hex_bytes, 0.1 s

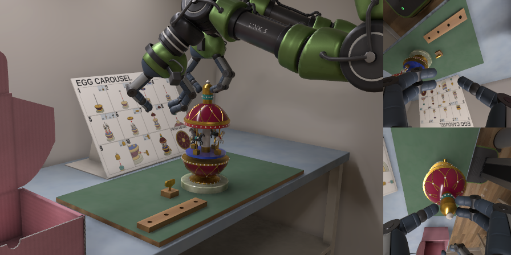R 42 165 1123, 1 99 -16, 89 -8 -45, 28, tips 0 -23 129, 12 22 131, -12 22 131. L -61 181 950, -9 94 33, -97 0 -26, 35, tips 0 27 129, 12 -26 131, -12 -25 130. Base. Camera 422, 1 22 98, 100 -3 0

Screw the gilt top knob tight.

800800800800800800C7C800800800800800800800800800800800800800800800B91800800800800800800800800800800800800
